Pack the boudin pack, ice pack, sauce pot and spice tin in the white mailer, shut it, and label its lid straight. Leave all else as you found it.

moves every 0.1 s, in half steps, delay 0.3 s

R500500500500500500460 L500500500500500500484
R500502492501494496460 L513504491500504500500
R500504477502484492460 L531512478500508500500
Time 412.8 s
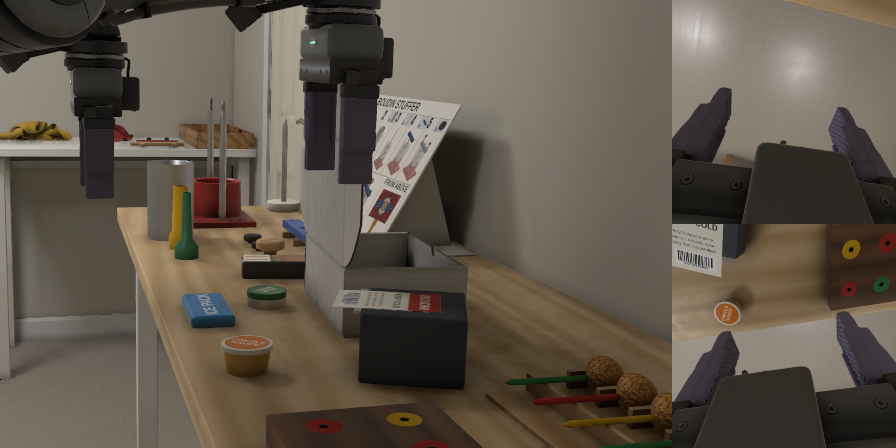C510 R499523462500600500531500405094e449485389 L433534504500600500531500405094e351489469

R501508461501476490500 L552520465500512500500
R501510452501468488500 L570522453500516500500
R500510450501466488460 L567522455500516500500
R500510448501466490500 L554518464500512500500
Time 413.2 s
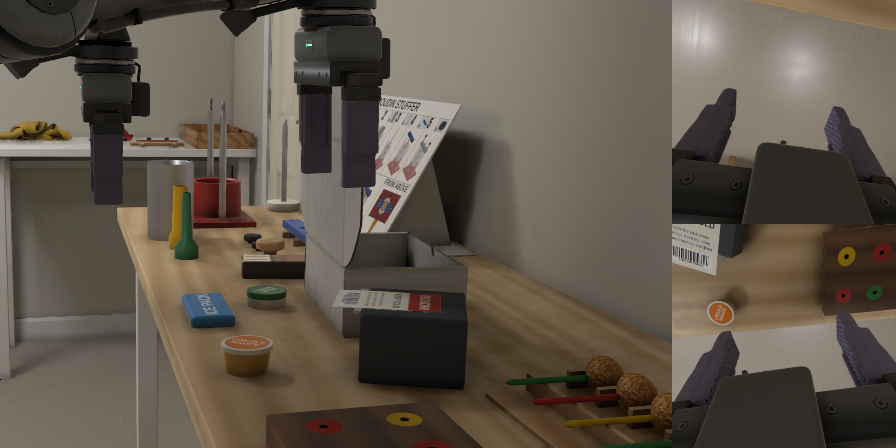C510 R499523458504600501538500408087e448487386 L438536501500600500527500404079e352490471

R500510448499464489500 L531512478498508499500
R500510448497464489500 L513504491
R498512448496466491500
R498510448496466491500
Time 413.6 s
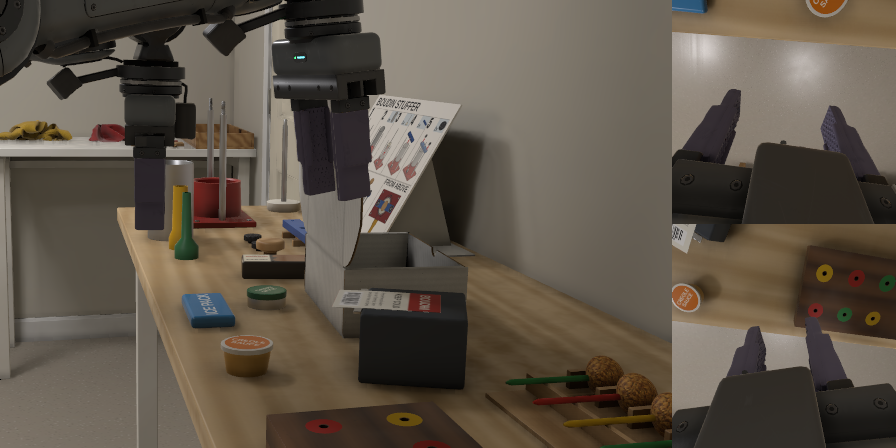C510 R499526445513599504564495423040e442492370 L451541492499600500516500401078e363493477

R498510448496466491500
R499510446496466493500
R499510446494464492500
R498510448494464492500
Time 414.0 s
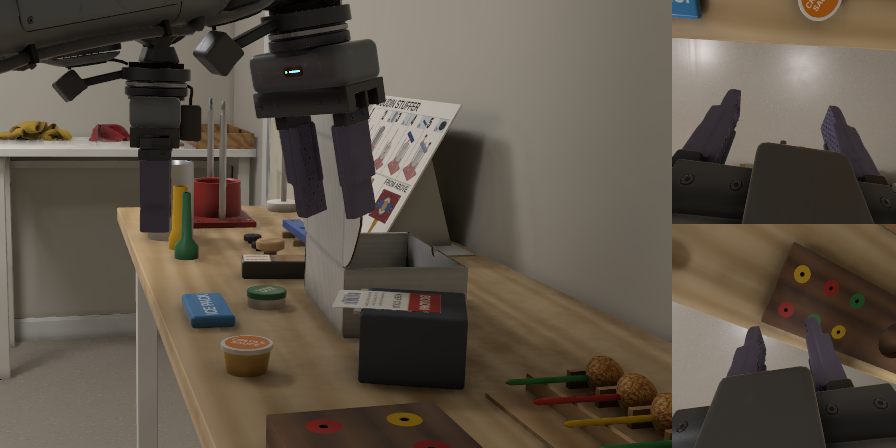C510 R499528435519598506580488441040e438494362 L452541492500600500516500401078e363493476

R497512445493466494500
R497512445491466495500
R497512445490464497500
R499510446492464498500
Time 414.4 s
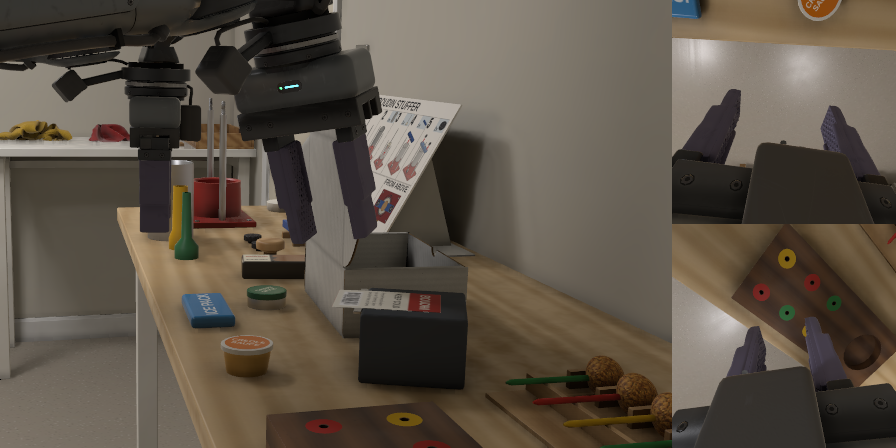C510 R498530421523597508593481469040e427495350 L452541492500600500516500401078e363493476

R497510445492466500500
R497512445489466501500
R497512445489464501500
R496510447491464502500
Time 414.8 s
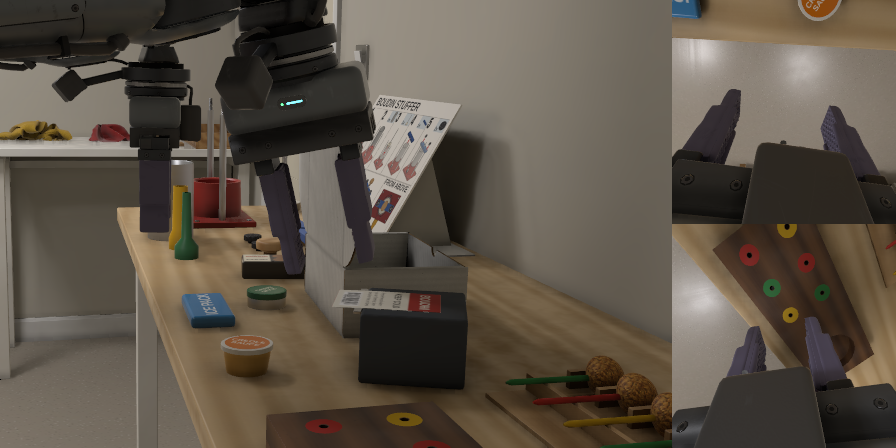C510 R498533410523597508597478493040e419495348 L452541492500600500516500401078e363493476

R495510446491466504500
R495510446490466505500 L500500500
R497510445492464506500
R495512446492464506500
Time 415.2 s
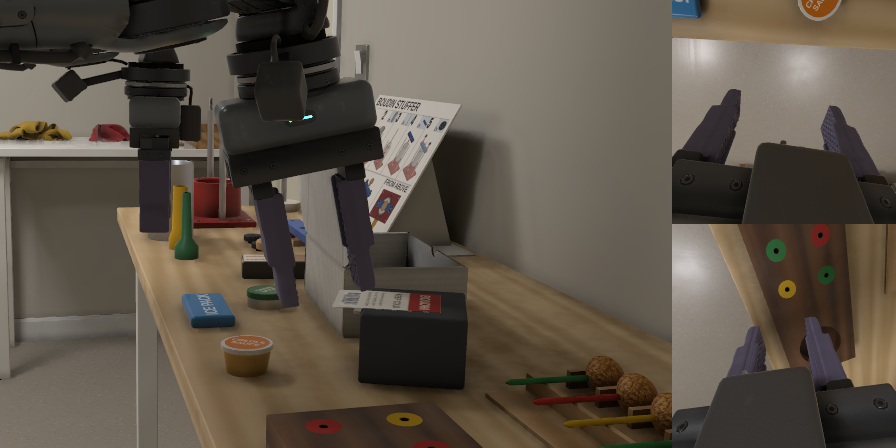C510 R497535397518598506595481525040e407494352 L452541492500600500516500401078e363493476

R495512446491466508500
R495510446491466508500
R496508447493466509500
R495510446493466510500
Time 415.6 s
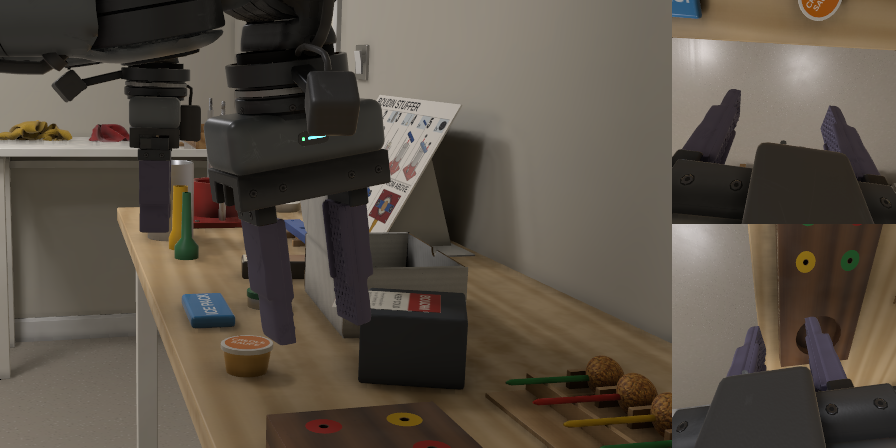C510 R496538386513599505587487548040e403494359 L452541492500600500516500401078e363493476

R495510453493468510500
R496506462495474511500
R496504476498484508500
R498502491
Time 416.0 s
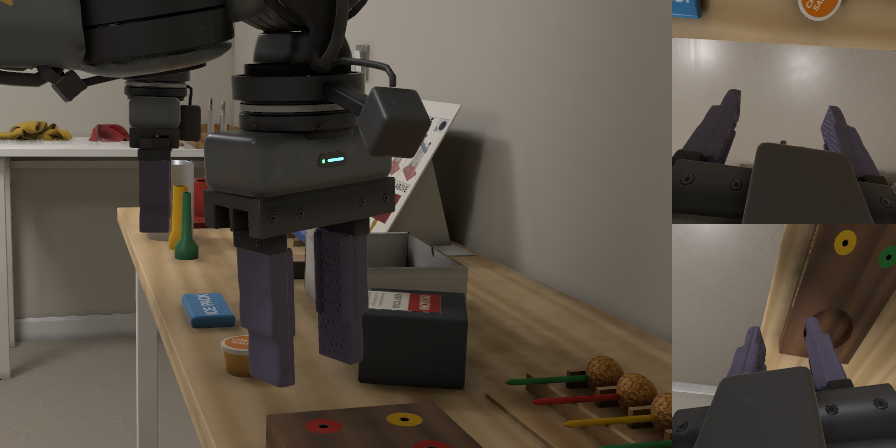C510 R495540373504600501570496572040e405494368 L452541492500600500516500401078e363493476

hold
R501500498498500499500
hold
hold
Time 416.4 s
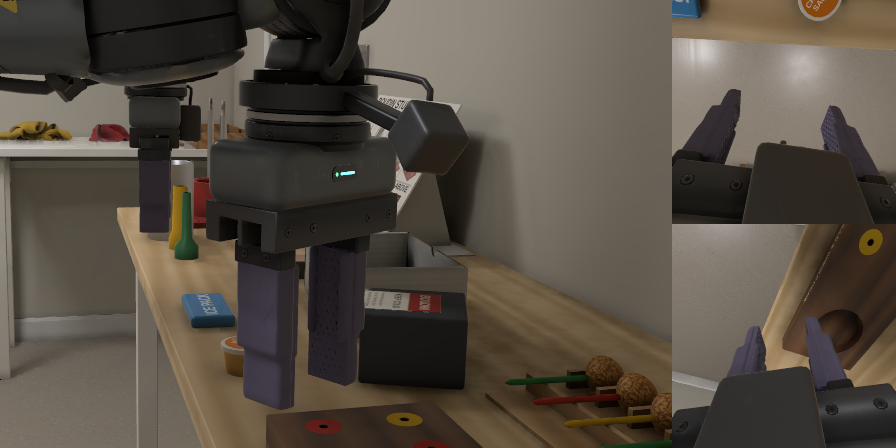C510 R494541370500600501564499576040e406494370 L452541492500600500516500401078e363493476

Re498500491
Re497502482
Re496502478
hold
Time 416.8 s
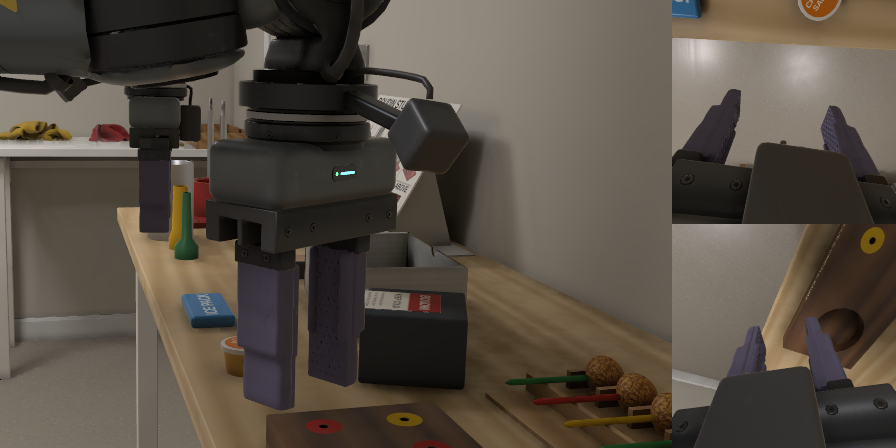C510 R494541370500600500564500577040e406494368 L452541492500600500516500401078e363493476

hold
hold
B501501500
B503506500
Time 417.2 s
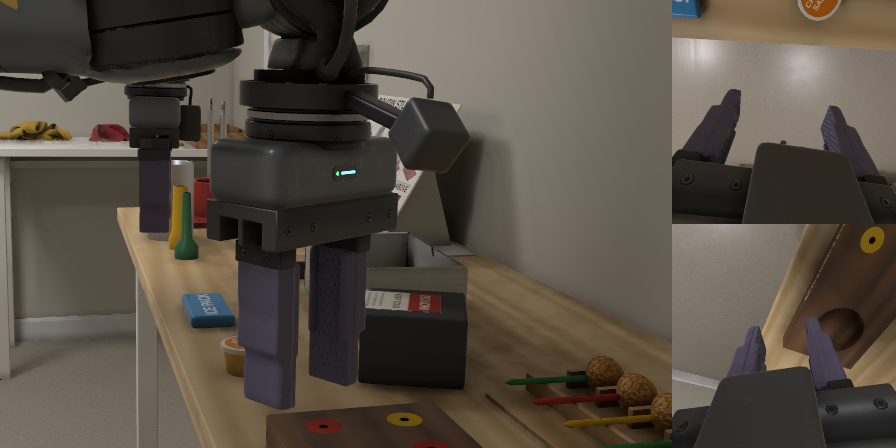C510 R494541370500600500564500576040e405494365 L452541492500600500516500401078e363493476

B506514500
B509522499
B513529499
B517536499
B519543499
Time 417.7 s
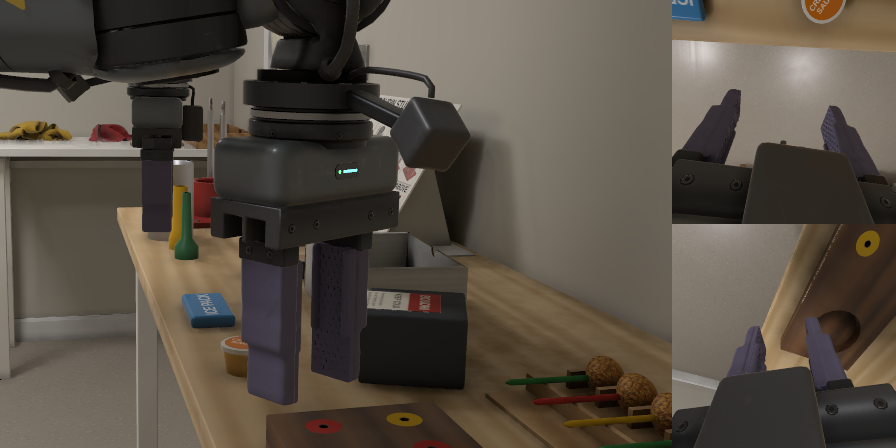C510 R495541374500600500564500576040e406494372 L452541496500600500516500401078e364493482

B521548498
B524552498
B526556498
B527559498
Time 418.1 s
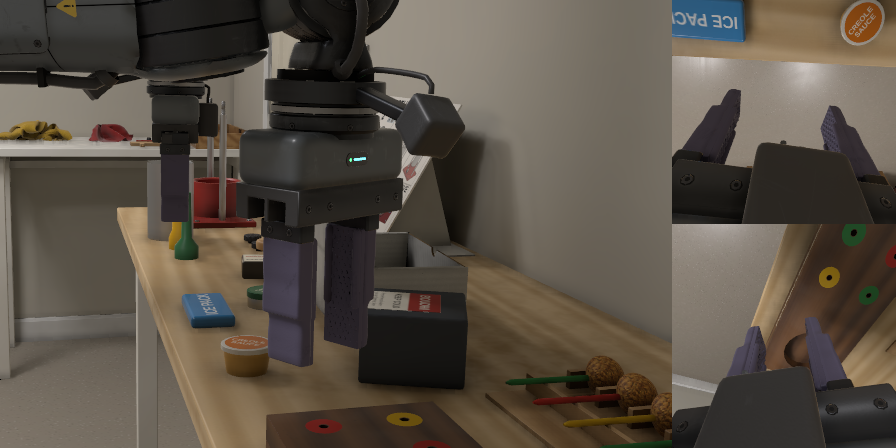C510 R497541392500600500565500576040e408494392 L455541514500600500515500401078e366493503

B527561498
B528562498
B528562498
B527560498
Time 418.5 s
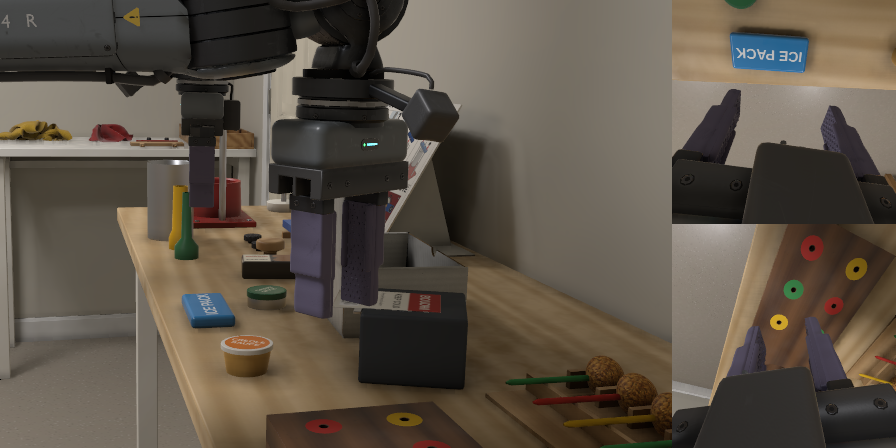C510 R500541420500600500565500576040e411494420 L459541542500600500515500401078e370493532

B526558498
B525555499
B523550499
B520545498
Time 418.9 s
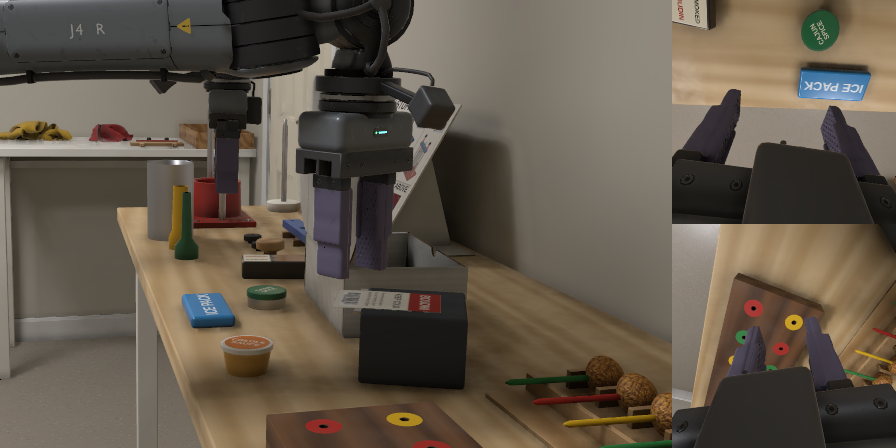C510 R503541449500600500566500575040e414494450 L463541572500600500514500401078e374493561

B518539498
B515533499
B512526500
B508519500
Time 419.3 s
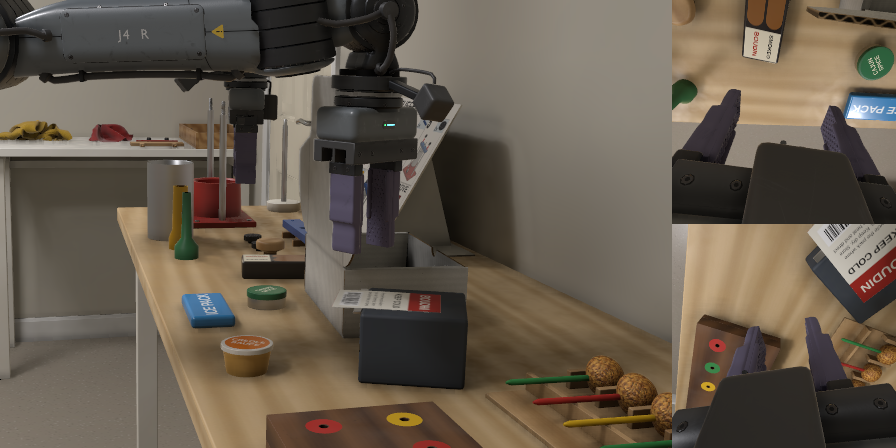C510 R506541470500600500566500575040e417494468 L466541593500600500514500401078e377493579

B505511499
hold
hold
hold
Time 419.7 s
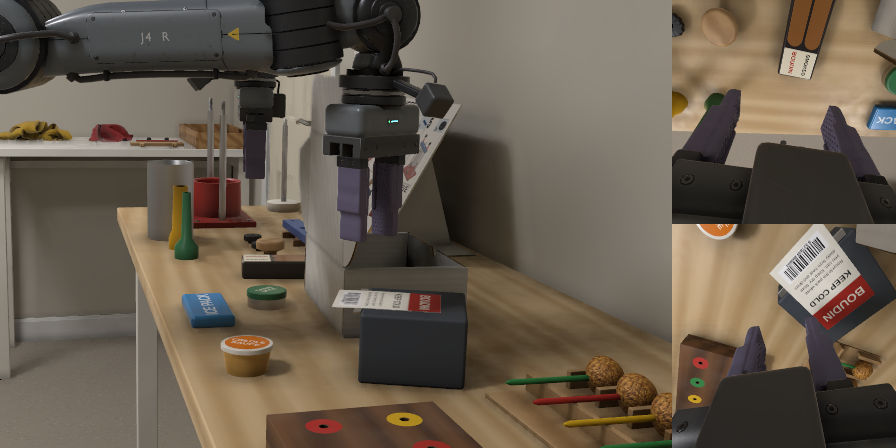C510 R508541484500600500566500575040e418494482 L468541607500600500513500401078e379493594

hold
hold
hold
R521504506499490502500
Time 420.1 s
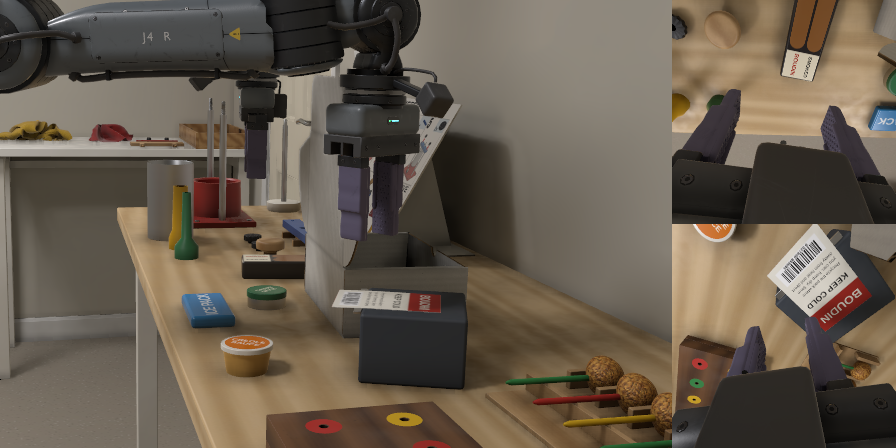C510 R508541484500600500566500575040e418494482 L468541607500600500513500401078e379493594

R544508515501480504500
R560508521500472506500
R566512523500468508500
R565512527500468508500
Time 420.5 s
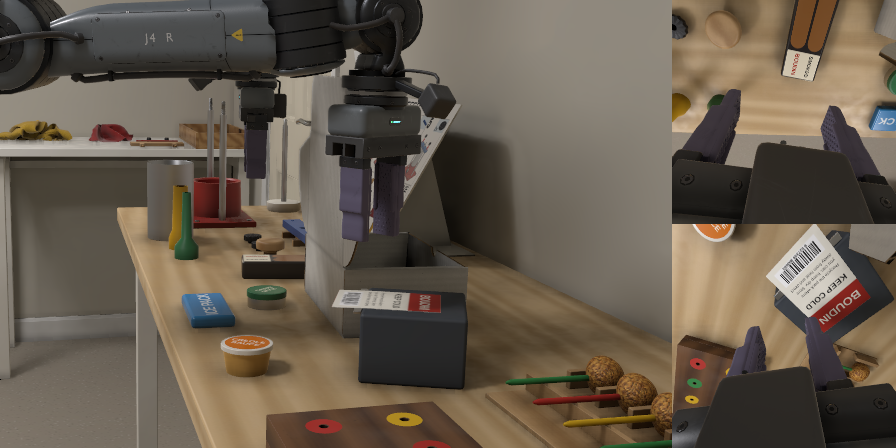C510 R509541484499600500564500577040e421494482 L468541607500600500513500401078e379493594

R559512534500468508500
R549512541500466508500
R538512548502466507500
R525512557504468507500
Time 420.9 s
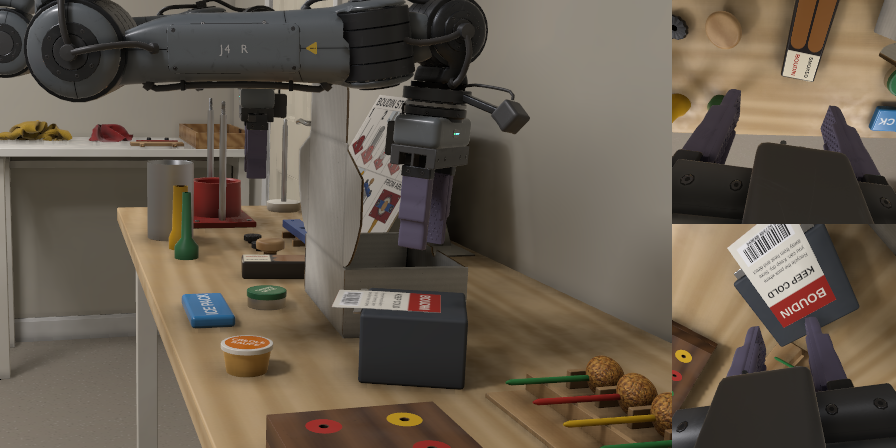C510 R523544490494600499544504590040e438495483 L468541607500600500513500401078e379493594

R514510566504468507500
R506510573504468507500
R503512576504466507500
R501512577504466509500
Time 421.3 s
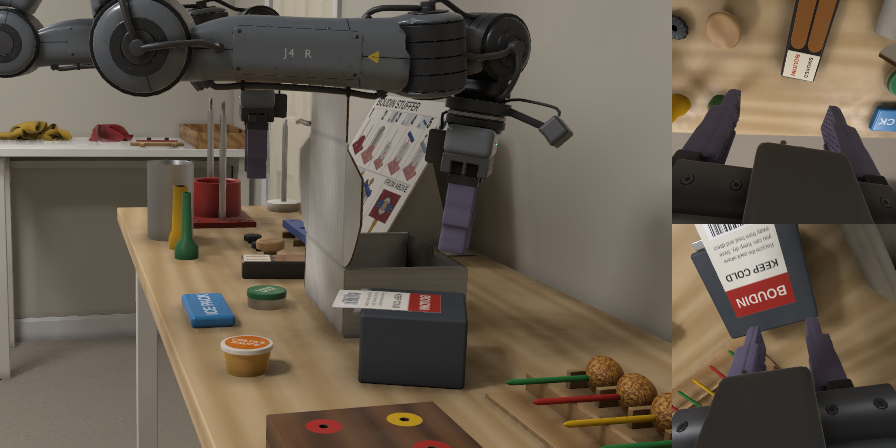C510 R532547501487599498519505598040e452493486 L468541607500600500513500401078e379493594

R501510575504468509500
R502508565504474507500
R500506550503480505500
R501502527501488502500
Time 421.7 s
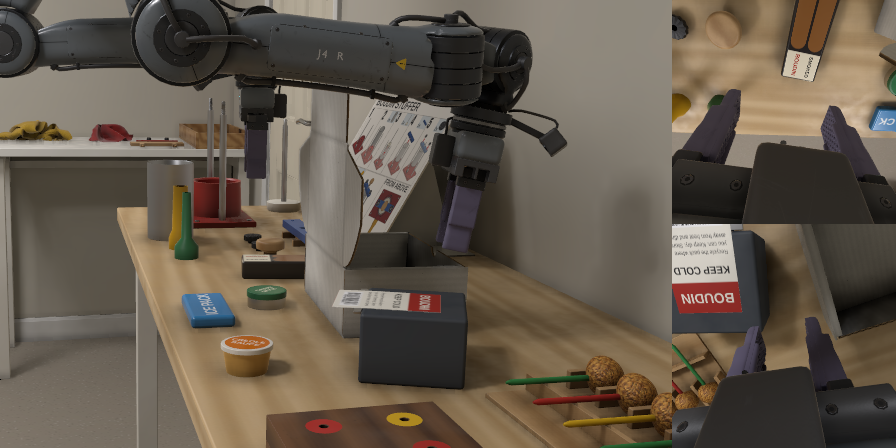C510 R533549519481598496490502599040e462489493 L468541607500600500513500401078e379493594

R500500508
R500500500
hold
R500504500
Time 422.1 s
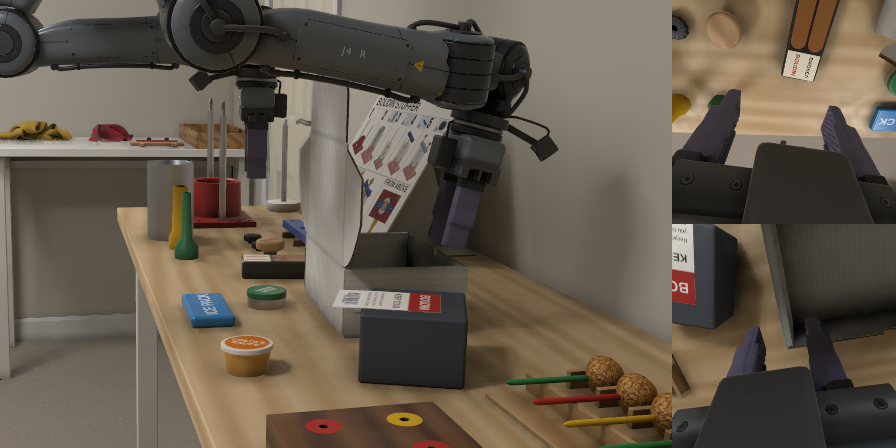C510 R533550528478597495477500597040e465487496 L468541607500600500513500401078e379493594

R498518499
R496532499
R498538499
R501538498500500500497
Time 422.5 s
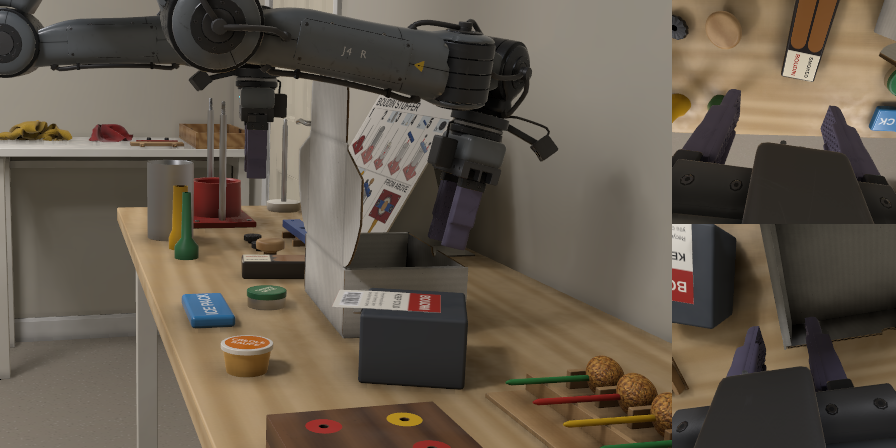C510 R533551529478597495477500597040e466487495 L468541607500600500513500401078e379493594

R501536498
R500532500
R500518500501500498497
hold
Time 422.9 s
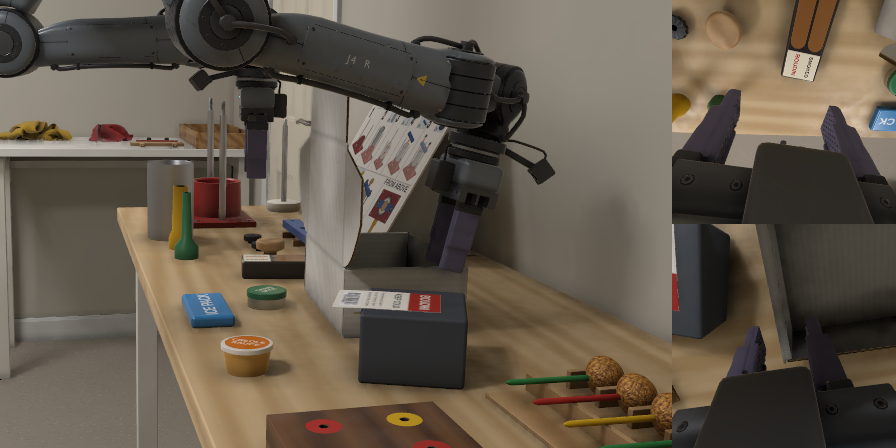C510 R533559528478597495477500597040e468487493 L468541607500600500513500401078e379493594

R500500500500500500497
hold
R500498500500500500497
hold
